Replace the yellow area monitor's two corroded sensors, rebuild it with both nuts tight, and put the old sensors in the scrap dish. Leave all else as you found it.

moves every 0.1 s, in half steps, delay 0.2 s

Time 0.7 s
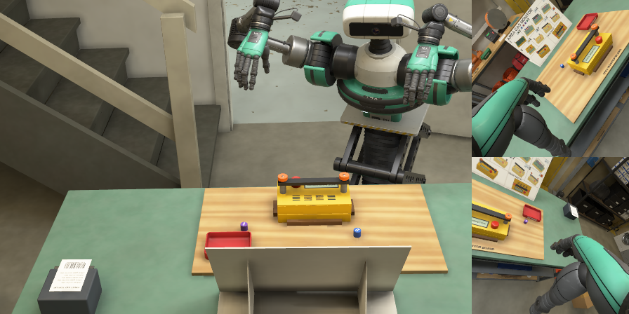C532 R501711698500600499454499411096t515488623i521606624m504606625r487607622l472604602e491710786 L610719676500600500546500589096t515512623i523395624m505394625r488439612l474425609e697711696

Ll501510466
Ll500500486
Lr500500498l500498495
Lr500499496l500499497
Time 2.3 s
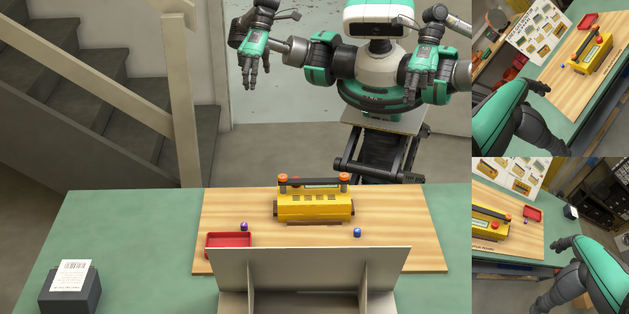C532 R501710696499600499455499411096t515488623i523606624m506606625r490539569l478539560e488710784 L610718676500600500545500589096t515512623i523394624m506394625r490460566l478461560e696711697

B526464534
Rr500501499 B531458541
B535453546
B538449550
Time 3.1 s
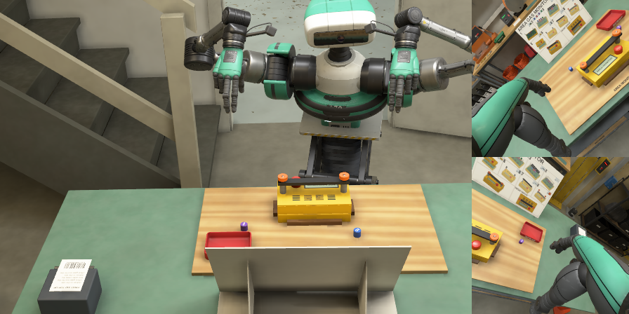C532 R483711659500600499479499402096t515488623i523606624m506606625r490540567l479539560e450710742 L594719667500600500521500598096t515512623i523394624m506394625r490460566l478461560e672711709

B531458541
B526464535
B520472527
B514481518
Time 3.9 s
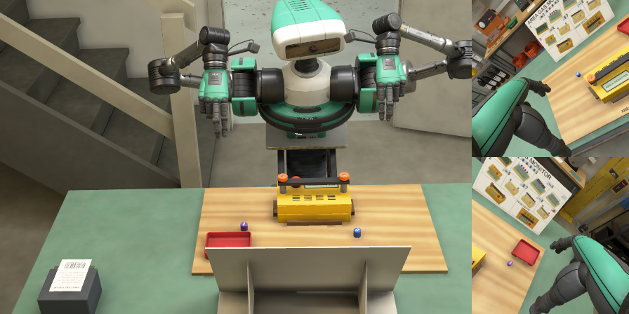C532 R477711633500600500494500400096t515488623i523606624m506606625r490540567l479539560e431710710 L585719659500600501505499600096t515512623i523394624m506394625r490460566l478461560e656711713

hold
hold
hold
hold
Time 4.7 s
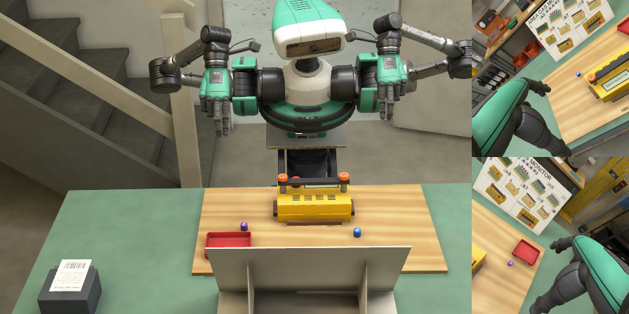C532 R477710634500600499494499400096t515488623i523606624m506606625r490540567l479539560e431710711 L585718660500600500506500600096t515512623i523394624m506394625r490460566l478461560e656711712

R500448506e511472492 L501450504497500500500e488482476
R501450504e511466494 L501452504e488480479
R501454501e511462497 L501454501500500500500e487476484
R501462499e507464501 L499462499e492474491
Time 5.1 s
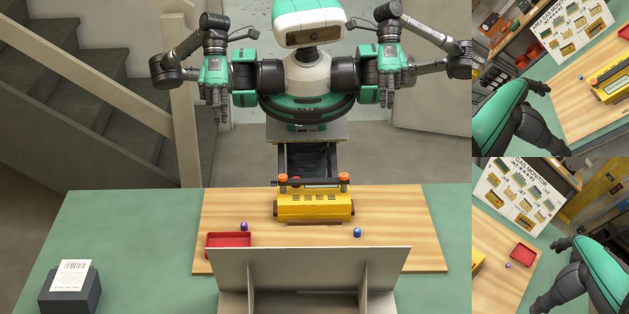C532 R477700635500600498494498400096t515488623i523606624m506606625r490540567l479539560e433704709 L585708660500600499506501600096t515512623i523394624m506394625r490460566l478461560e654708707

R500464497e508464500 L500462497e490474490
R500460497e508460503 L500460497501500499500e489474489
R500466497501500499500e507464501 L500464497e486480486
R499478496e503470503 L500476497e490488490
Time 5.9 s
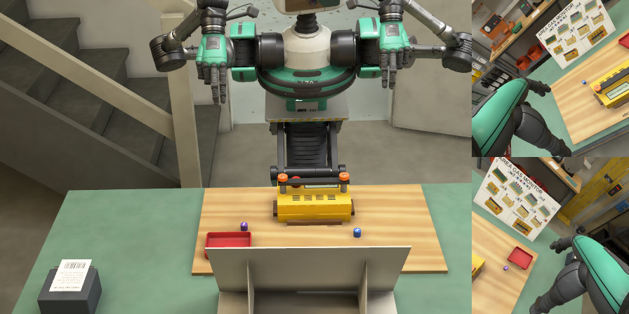C532 R477689634500600500494500400096t515488623i523606624m506606625r490540567l479539560e436693709 L585696660500600500506500600096t515512623i523394624m506394625r490460566l478461560e650702703

hold
hold
hold
R504500499499500496500
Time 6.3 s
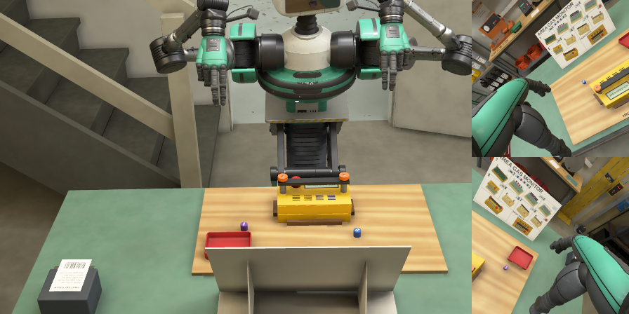C532 R477688634500600500494500400096t515488623i523606624m506606625r490540567l479539560e436693709 L585696659500600500506500600096t515512623i523394624m506394625r490460566l478461560e649702702

R510502499500502492500
R514502497500504486500
R520500497499504482500
R525500500500506477500e494502506
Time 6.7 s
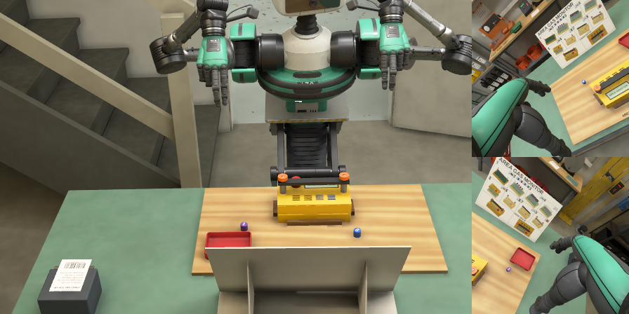C532 R479689633506600499493500400096t515488623i523606624m506606625r490540567l479539560e436693709 L585696659500600500506500600096t515512623i523394624m506394625r490460566l478461560e649702702

R528500500503508472500e494502506
R534500500503510466500e494506503
R538500499505510462500e494506503
R542496500508512456500e493508504
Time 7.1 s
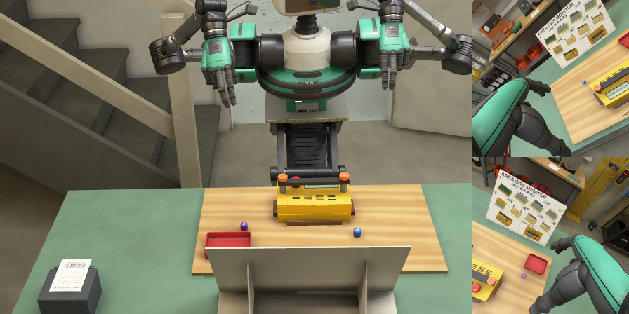C532 R486689633526597500487503401096t515488623i523606624m506606625r490540567l479539560e435694710 L585696659500600500506500600096t515512623i523394624m506394625r490460566l478461560e649702702

R545492503510514451500e490512507
R548486506513516448500e491510506
R548484506519518442500e491510506
R548478506523520438500e490512507
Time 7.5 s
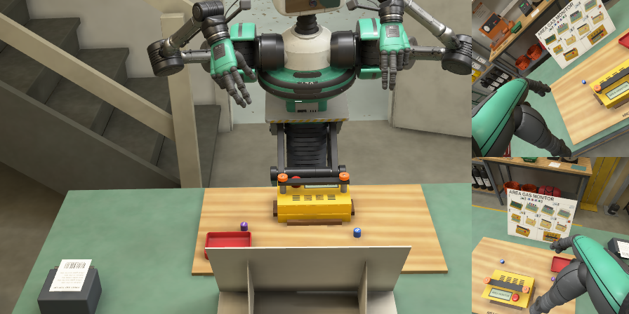C532 R497687634558581502481516403096t515488623i523606624m506606625r490540567l479539560e433696711 L585696659500600500506500600096t515512623i523394624m506394625r490460566l478461560e649702702

R545472509528520434500e489514508
R542464509535520430500e490514507
R537460509542522428500e490516507
R530454507549522424500e489516508
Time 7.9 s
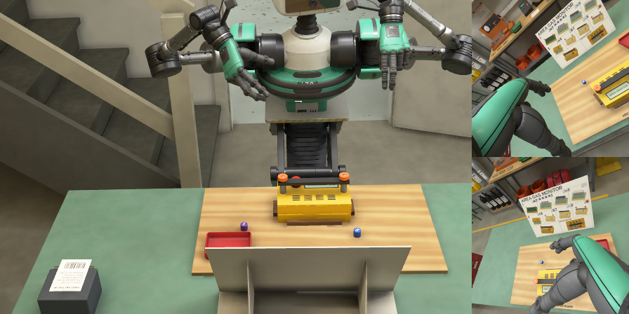C532 R509680636590543504482545413096t515488623i523606624m506606625r490540567l479539560e431699712 L585696659500600500506500600096t515512623i523394624m506394625r490460566l478461560e649702702

R523452506555520421500e487516510
R513450504562520420500e486516514
R503448500570518420500e487516513
R493446496576514417500e489514511
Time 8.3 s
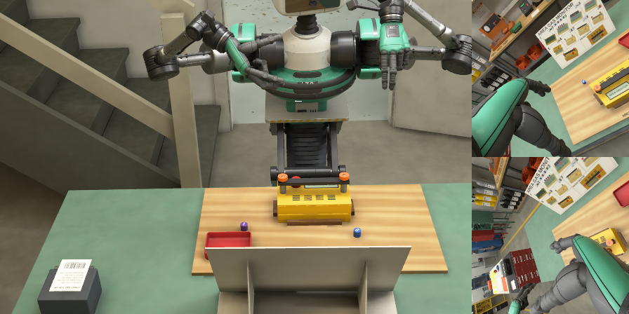C532 R514669636600494496502576435096t515488623i523606624m506606625r490540567l479539560e429701714 L585696659500600500506500600096t515512623i523394624m506394625r490460566l478461560e649702702

R485452490580510416500e489518511
R476458484586508416500e489520511
R468464481591504413500e487516515
R463472480594498413500
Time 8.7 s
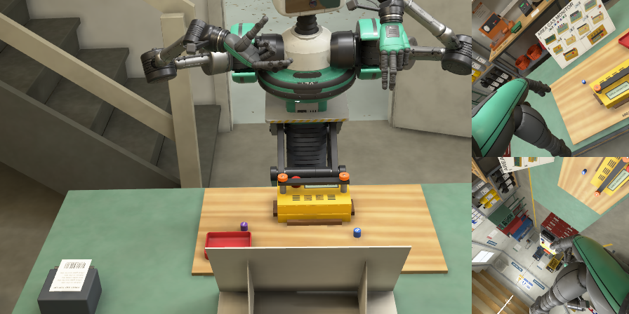C532 R510655633573444462557582489096t515488623i523606624m506606625r490540567l479539560e426705717 L585696659500600500506500600096t515512623i523394624m506394625r490460566l478461560e649702702

R461476477596494412500
R462486476597490411500
R466494474597484411500
R472500474596480409500
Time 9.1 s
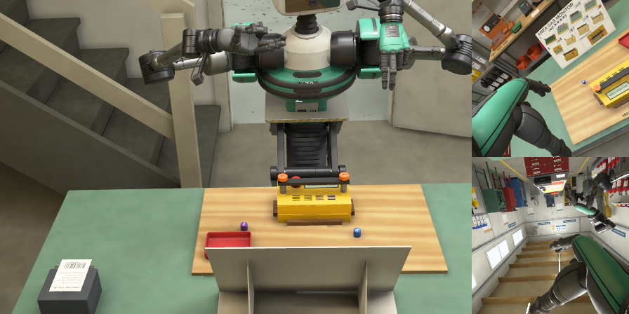C532 R501651627537449422593520531096t515488623i523606624m506606625r490540567l479539560e424708720 L585696659500600500506500600096t515512623i523394624m506394625r490460566l478461560e649702702

R480504477596478406500
R490508482593476406500
R500514483592474405500
R510518482592472405500
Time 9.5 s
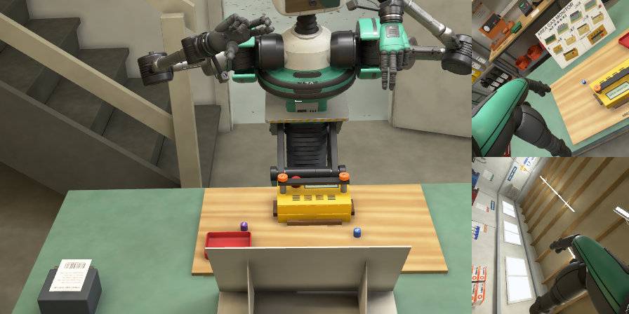C532 R496653621529492405571435527096t515488623i523606624m506606625r490540567l479539560e423710721 L585696659500600500506500600096t515512623i523394624m506394625r490460566l478461560e649702702

R521526479592474405500e510510482
R536536474593478406500e517506472
R548550467594484411500e523498466
R563570461596492423500e533492457
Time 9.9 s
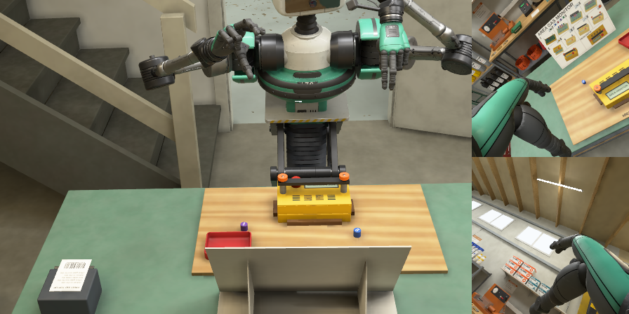C532 R501661617554525419506404474096t515488623i523606624m506606625r490540567l479539560e425712717 L585696659500600500506500600096t515512623i523394624m506394625r490460566l478461560e649702702

R574586458590502443500e543492447
R581602460584510466500e553488440
R584614466578514488500e561478440
R584618477571516506500e569468444
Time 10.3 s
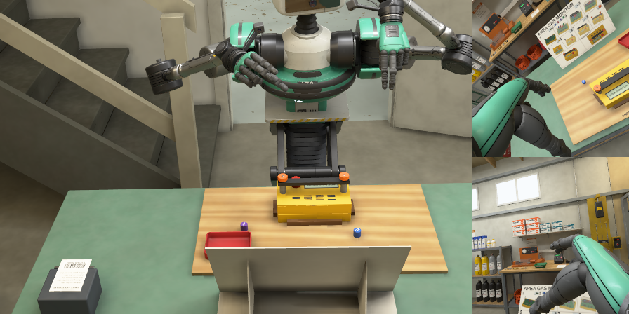C532 R516680609569543442468447422096t515488623i523606624m506606625r490540567l479539560e434710707 L585696659500600500506500600096t515512623i523394624m506394625r490460566l478461560e649702702

R576618495563518519500e576460449
R564616511562520526500e571464458
R545608523558522530500e574458464
R528602531555526530500e565460475
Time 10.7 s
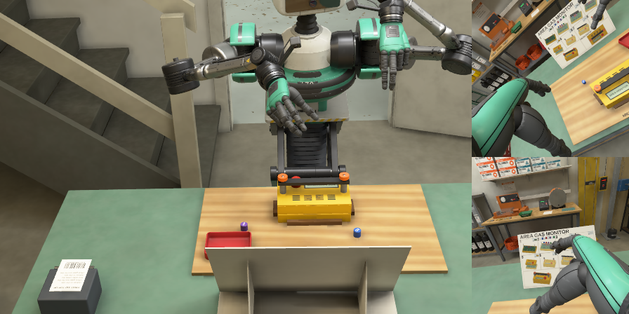C532 R531707608557573463459486410096t515488623i523606624m506606625r490540567l479539560e449703696 L585696659500600500506500600096t515512623i523394624m506394625r490460566l478461560e649702702

R508586540549532527500e561456482
R490574544545536526500e554458489 Le501502499
R474558545539540526500e547458496
R464544543532544524500e542464498
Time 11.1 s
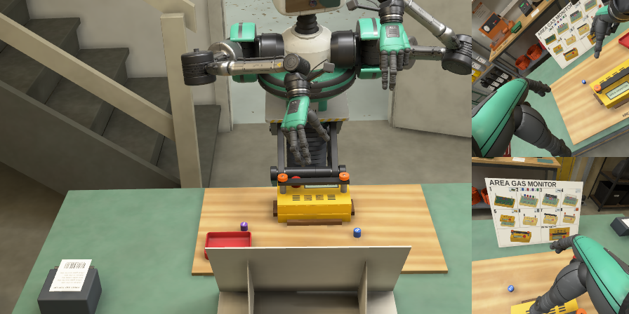C532 R533727617535592483439509421096t515488623i523606624m506606625r490540567l479539560e461695692 L585696659500600500506500600096t515512623i523394624m506394625r490460566l478461560e649702702

R460528539525544523500e538462502
R460520536521540521500e531470503
R461512532515536519500e525476503
R464506526511532517500e521478504
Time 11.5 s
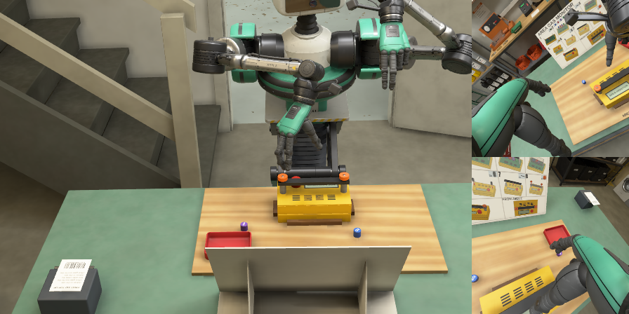C532 R524735626515599495416510447096t515488623i523606624m506606625r490540567l479539560e469687692 L585696659500600500506500600096t515512623i523394624m506394625r490460566l478461560e650702703

R469502522508528514500e518480504
R474498517507522513500e516484504
R480498514504518510500e513490502
R487498510503512506500e507494501
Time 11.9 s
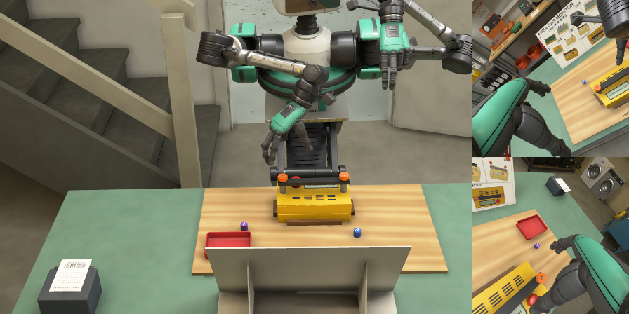C532 R517735631505600498406504465096t515488623i523606624m506606625r490540567l479539560e472684693 L585696659500600500506500600096t515512623i523394624m506394625r490460566l478461560e650702703

R493498504503506503500
R496498501
hold
hold
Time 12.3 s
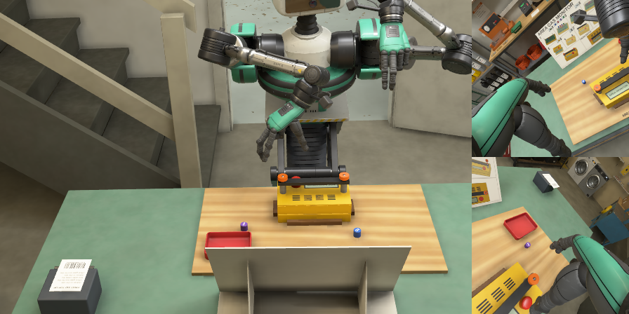C532 R514735632500600500404500472096t515488623i523606624m506606625r490540567l479539560e473682693 L585696659500600500506500600096t515512623i523394624m506394625r490460566l478461560e650702703

R501518501t500503501i500494501m500497500e503498500 L492512494500516500500t500497501i500506501m500503500e511502509
R500540500499500501500t500509501i500488501m500491500e504496501 L483528486500538500500t500491501i500512501m500509500e520502523
R500556500t500512501i500486501m500488500e503506497 L473546473500564500500t500488501i501514501m500512500e521518524
R500562500t500512500i500488500m500488500e500518492 L464562466500584500500t500488500i501512500m500512500e515538510
R500552500t500511500i500489500m500488500 L458574460500598500500t500489500i500511500m500512500e501548493
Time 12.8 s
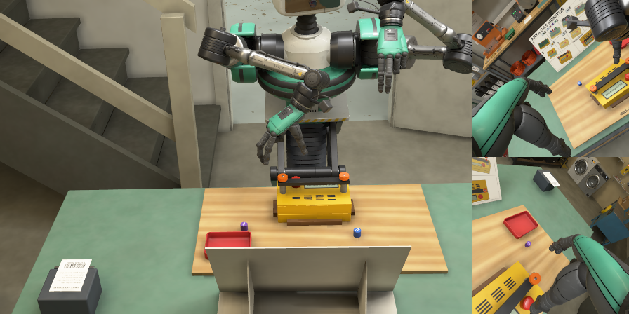C532 R514741633500600500404500472088t515494624i523596626m506600625r490540567l479539560e474682693 L583700657500600501525499597089t515506624i523404626m506400625r490460566l478461560e653703706

R499534499t500512500i500489500m500488500 L455576457499604501500t500488500i500511500m500512500
R500514500t500514500i501490500m500488500 L452576457500604503500t500486500i500510500m500512500
Ri500495500m500494500 L454578458500604503500i500505500m500506500
R500500500t500503500i500497500m500495500 L454578458500604503500t500497500i500503500m500505500
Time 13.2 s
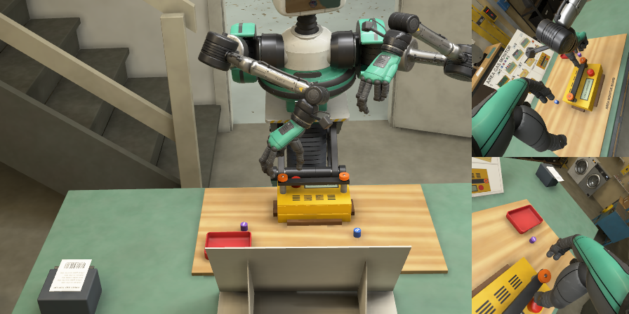C532 R514750632499600500404499472058t515509624i523581626m506584625r490540567l479539560e474686692 L574715649501600501583498556058t515491624i524419626m506416625r490460566l478461560e649713701

Rt500498500m500499500 L454578458500604503500t500502500m500501500
Rt501511499i500493499m500493499r500500498l500501499 L452578460499604501500t500489499i499507499m500507499r500500499l501500499e400518438
Rt500501500i500499500m500498500r500500499 L454576461499600501500t500499500i500501500m500502500r499500500l501500500e389504444
Rt500509499i500496499m500495499l500500499 L459568467499586501500t500491499i500504499m500505499r500500499l500500499
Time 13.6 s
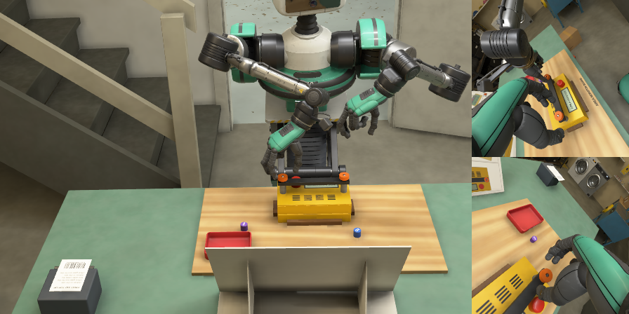C532 R514751632500600500404499472047t515515624i523576626m506578625r490540566l479539560e474686692 L564732640500600501598500483047t515485624i524424626m506422625r490460566l478461560e631721687

Rt499496500i500503500m500501500r500500501l500500501 L469562474499570501500t500504500i500497500m500498500r500500501l500500501
L482548484497544500500i500497500l500500501
L490534493497522500500l501500500
L499518499
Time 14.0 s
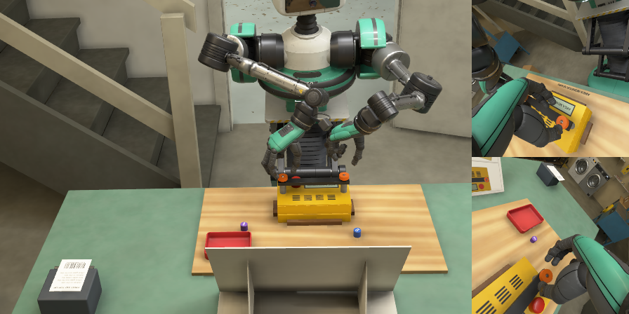C532 R514751632500600500404500472039t515520624i524574625m506575625r490540566l479539559e474686692 L556747633500600501572501431039t515480624i523426625m506425625r490460566l479461560e612721680

hold
hold
hold
hold
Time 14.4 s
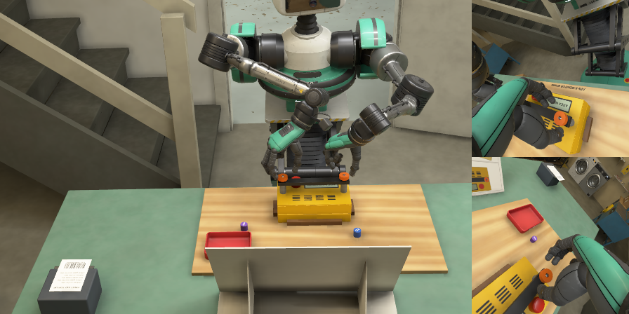C532 R514751633500600500404500472043t515517624i524576625m506576625r490540566l479539560e474686692 L556750633500600500568500427044t515483624i524424625m506423625r490460567l479461560e611721680

R496492507 L503500500
R493488513 L506500500
R493494513
R494502508
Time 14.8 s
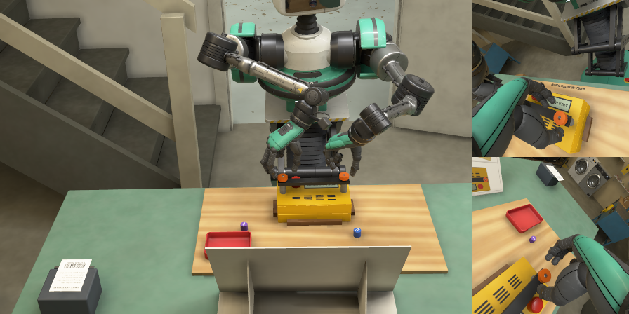C532 R513749634500600500404500472043t515517624i524576625m506576625r490540566l479539560e473685692 L556750632500600500568500427044t515483624i524424625m506423625r490460567l479461560e611721680

R497504503
hold
R500500500
hold
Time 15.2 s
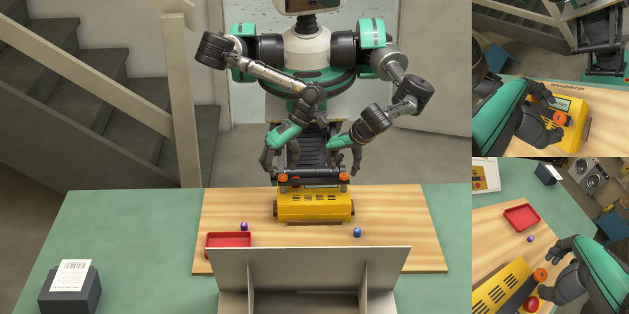C532 R513750635500600500404500472043t515517624i524576625m506576625r490540566l479539560e472685692 L556750632500600500568500427044t515483624i524424625m506423625r490460567l479461560e611722680

R499502501t500503500i500498500m500498500 L500500503t500497500i500502500m500502500
R499512501t500505500i500496500m500496500 L500510503t500495500i500505500m500504500
R501522501t500505500i500496500m500496500 L500522500t500495500
R501526501t500501500i500500501m500500501 L500526500t500496500i500504500m500504500
R500522500t501514497i499494499m500494498r500500498l500500499 L500522500t501488498i499506499m500505499r500500498l500500499
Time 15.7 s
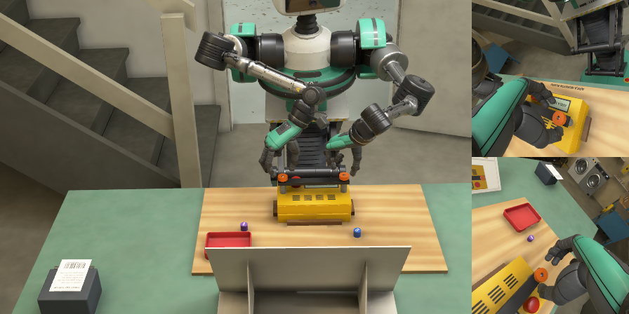C532 R512752635500600500404500472037t515521624i524573625m506573625r490540566l479539560e472686692 L556752633500600500568500427038t515479624i524427625m506426625r490460567l479461560e611723680

R500512500t500501500i500498500m500498500r500500499 L500512500t500500501i500501500m500501500r500500499l499500500
Rt501511498i500493499m500493499r500500499 L499502501t500490498i500505499m500505499r500500499l500500499
R499500501t500496501i501501500m500502501r500500501l501500501 Lt499505501i501498501m500499501r500500501l500500501
Rm500502501
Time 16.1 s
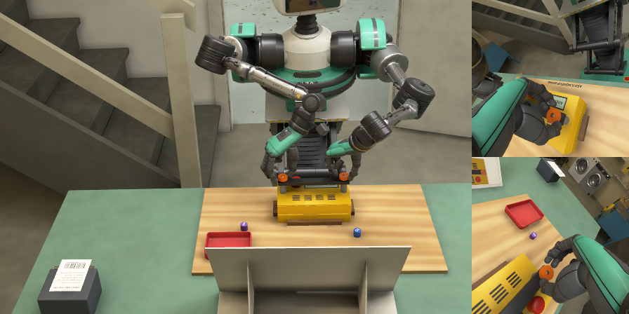C532 R513756635500600500404500472028t515527623i523569625m506569624r490540565l478539559e472687691 L557756633500600500568500427028t515474624i523431625m506430624r490460565l478461559e612724681

Ri500499501m500499501 Lt500503501i500500501m500501501
Rm500496500 Li500505500m500504500
Ri500496500m500495500 L500500500500498500500t500499500i500506500m500505500
R500498500501498499500i500494500m500495500 Li500506500m500505500
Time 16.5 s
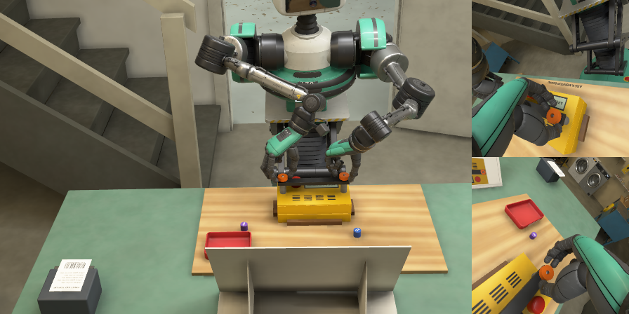C532 R513756635500600500404500472029t515524624i524568626m506568625r490540566l479539560e472687691 L556756633500600500568500427030t515476625i524432626m506431625r490460566l479461560e612724681

Ri500497500m500498500 L500500500500496500500i500504500m500505500
R500500500500498500500t501510498i499495498m500496498r500500499l500500499 Lt500494499i499503499m500501499l500500499
R501500501500496500500t502524493i498490496m500491495r500500497l500500497 L500498500500496500500t501482495i499508497m500505497r500500498l500500498
R501498501500488500500t503534487i498484494m499485493 L503498500500490500500t503471490i498513495m500511495r500500497l501500497
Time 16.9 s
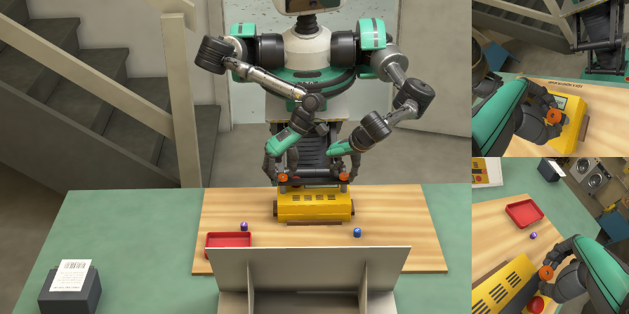C532 R512755635500600500404500471025t515524624i524563626m506563625r490540566l479539560e471687691 L556756633500600500570500428023t515475625i524437626m506437625r490460566l479461560e612725681

R500498500499480501500t503535485i498482493m499484492r500500497l501500497 L500498500500480500500r500500497
R500498500497476500500i497481493r500500497 L499498501500474500500i497515495m500512495r500500497l501499497
R500496500499472499500t503534485r500500497l501500498e482488510 L499498501500472500500m499512495r500500497e531504509
R500496500500470500500i497480492m500485493r500500497l500500498 L500498500500470500500i497514495r500500497l500500498
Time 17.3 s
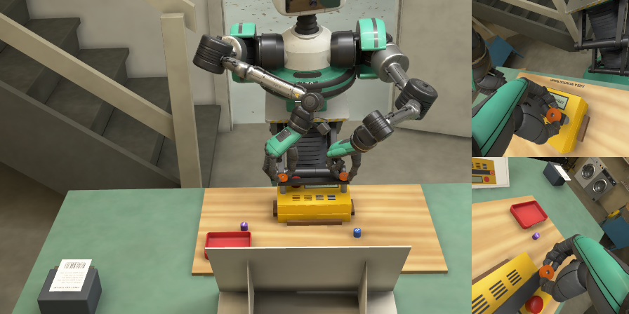C532 R513756635500600500408500461017t517529623i524562625m505561624r490540563l479540556e469687692 L556756633500600500577500436018t514471624i524438625m506438624r490460563l479461557e616726682

R500498500500466500500t500534485r500500497l500500498 L500498500500468500500t505474491r500500497l500500498
R501496499499460501500 L500498500500462500500
R500496500499454501500t499534485r500501498l500501498 L500498500500456500500r500499497l500499498
R499496499499446499500e454494522 L501498499500446500500
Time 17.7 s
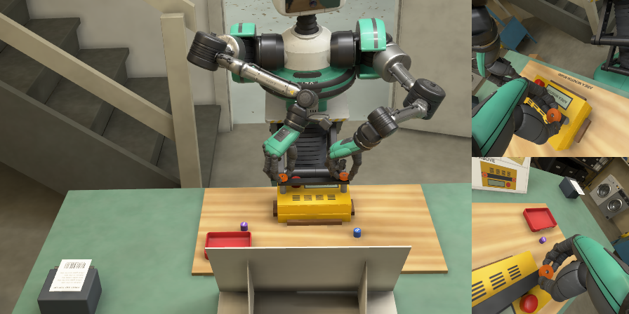C532 R513756635500600500420500441017t518529623i525562625m505560624r490540559l479540554e463685695 L556756633500600500589500455018t514471624i524439625m505438624r490460560l479460554e623728684

R499496499499438499500 L501498499500436500500
R500496500497426500500r499501499l500501499 L501498499499426499500t504472489i498515494r499499499l500499499
R500496500499414501500e430514537 L501498499499414499500t504469487i497517493m500513494e559496535
R499494501497402500500 L501498499499402499500t504466485i496519492m500515493r500499499l500499499
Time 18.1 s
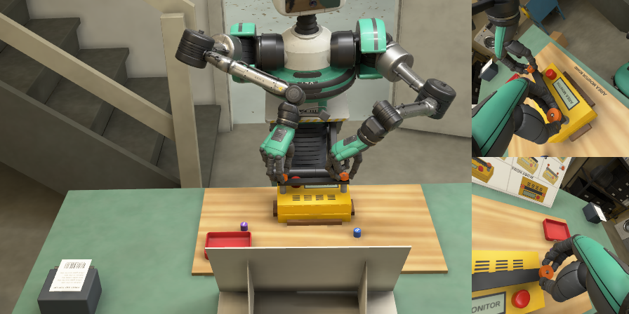C532 R513756635500600500451500413017t516529623i525562625m505561624r490541558l479541552e452686700 L556756633501600501600500497018t515471624i524438625m505438624r490459557l478459552e633730690

R497494500497396500500r500501499e427528543 L501498499499394501500t504464484i496520492r500499499
R497494500497402500500 L503498497499400501500
R499492499499410499500 L503498497500408500500r500499499
R497492497499414499500t502532486i495481492r500501499l500500499 L501498499500412500500t503466485i497519492
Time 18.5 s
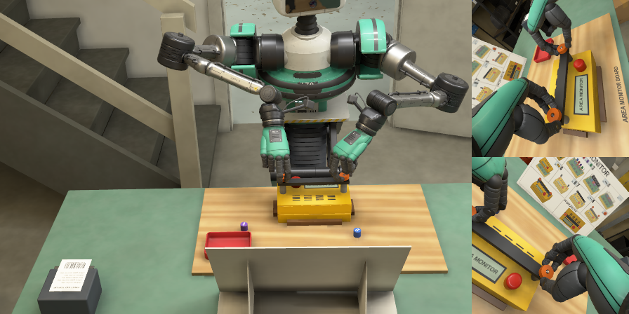C532 R513756635499600500522501402017t515530623i526562625m505561624r490542557l478542552e439691707 L556756633500600500577500564017t516471624i523438625m506439624r490458556l478458551e642727695

R497492497497418497500 L501498499499414499500t503468487i497518493m499513494
R497492497497420497500e490566490 L500498500499416499500t502470488i497517493m500512494
R499494499499412499500e506582475 L500498500501410499500m500512495
R496496499500402500500 L500500500501402499500t502471489i497516494m500511495
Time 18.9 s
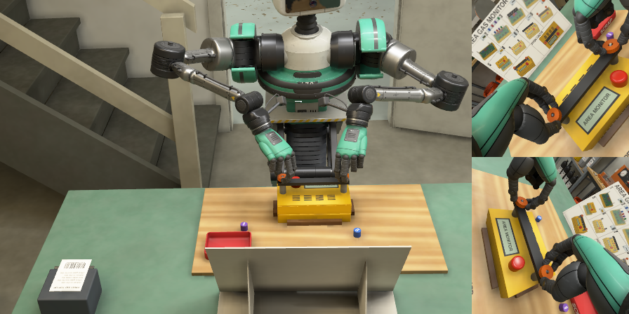C532 R513756635499600500576501435017t515530623i525562625m505561625r490543556l478542551e435702707 L556756633500600500524500597017t516471624i524438625m505439624r490457556l478458551e637726691

R497496500500394500500 L500500503501394499500t503472489e421486457
R499496499500390500500 L500500500501390499500e418452459
R500496500500390500500 L499500501501390499500e417416467
R500498503500390500500 L497500503501390499500i497515494
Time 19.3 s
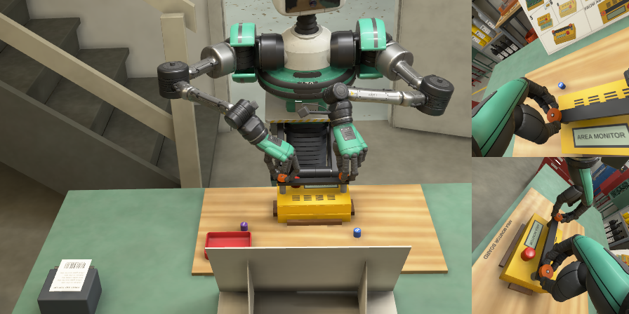C532 R513756635499600499600501503017t515530623i525563625m505562625r490543556l478542551e445712697 L556756633499600501452499588018t515471624i525439625m506438624r490457556l478458551e621722683

R500498503500416500500e585494459 L499498501500418497500
R500496503503460500500 L499496501500462497500t504471489i496515494m499513494
hold
L499498501501500501500t505474491i497514495m500511495
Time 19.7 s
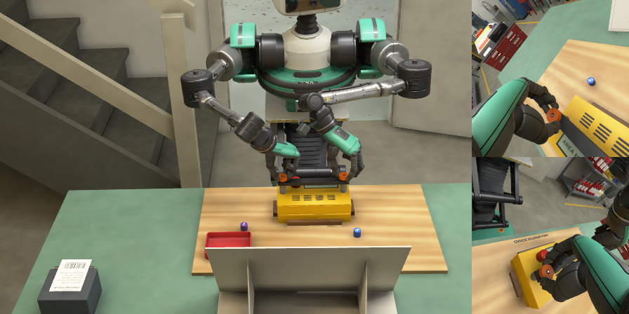C532 R513756635501600499576500565017t515530623i525562625m505562625r490543556l478542551e460712689 L557756632501600500408501539017t514471624i525439625m506438624r490457556l478458551e608706680

Rt503530487 Lt504480493i498512496m500509496
Rt501515495i498490497m500492497 Lt502490497i499506498m500504498e503488503
R501496501500502500500t500501500i500501500m500500501 L499496501500502500500t499500500i499500500m499500500
R500496500500532500500t500499500m500501500 L497496500499532501500t499501500i499499500m500499500e521464510
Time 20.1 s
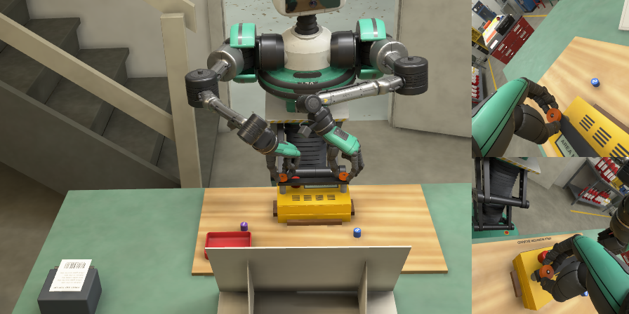C532 R513756635500600500576500565017t515530623i525562625m505562625r490543556l478542551e461712689 L557756632500600500407500538018t514471624i524438625m505438624r490457556l478458551e608705680

R499496499500580500500t500499500i500502500m500502500 L499496499499580501500t500501500i500499500m500499500
R497494500501610499500t500499500i500502500m500502499e396494557 L500496500500610500500t500501500i500498500m500498500e587474529
R499496501501618499500t500497499i500502499m500503499 L500498500500618500500t500502500i500497500m500497500
R499498501501614499500t500497500i499503499m500504499r500499502l500499501 L501498499500614500500t500503500i500495500m501495500r500501502l500500502
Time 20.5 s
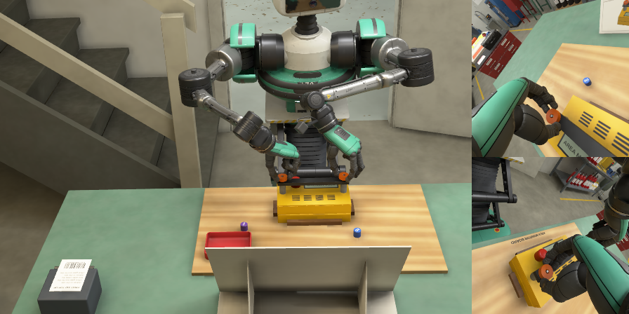C532 R513756635499600500595501532022t514528624i525566626m505565626r490543556l478542551e447711696 L556756632500600500428500570023t514474624i524436625m505436625r490457556l478458551e619699684

R500498500500604497500i499503500m501504500r500498506l501498505e446460553 L503500500499604501500r500502506l501502505e586512539
R501498501501596496500t501499501i499502500r500499505l501499504 L503500500499598501500t501501500m501498500r500501505l500501503
R501498501501590496500r500499503l501499506 L503498500499592501500l501502505
R500500503501586499500r500500502e497458514 L500500500501588501500t501499500r500502503
